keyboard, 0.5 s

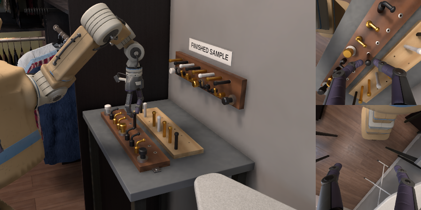R -361 318 514, 0 100 0, 59 0 81, 126, tips 0 -74 146, 0 74 147. L -83 474 1137, -1 100 -2, 44 2 90, 24, tips 0 20 146, 0 -20 147. Base. Camera 1423, 0 36 93, 100 -1 0

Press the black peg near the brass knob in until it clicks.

L> r16 s1 i1 x1 thumb 0 -2 0 index 0 3 0
